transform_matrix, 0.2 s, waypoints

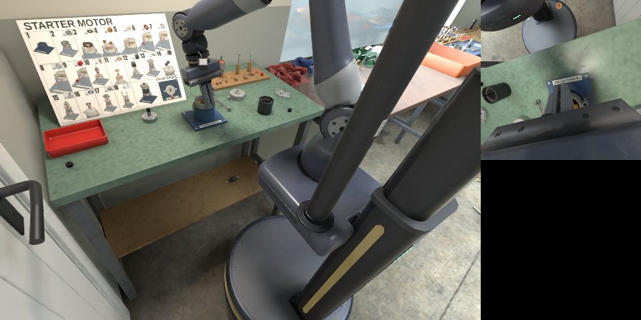R 400 213 942, -23 -17 -96, -9 98 -15, 4. Base. Camera -227 519 1353, 59 -43 -69, -51 -85 9
matrix: -0.969 -0.086 -0.232 0.400 -0.048 0.985 -0.166 0.213 0.242 -0.150 -0.958 0.942; gripper: 0.004
base: 0.000 0.000 0.000

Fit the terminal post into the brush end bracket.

matrix: -0.970 -0.081 -0.229 0.399 -0.045 0.986 -0.161 0.213 0.239 -0.145 -0.960 0.942; gripper: 0.000
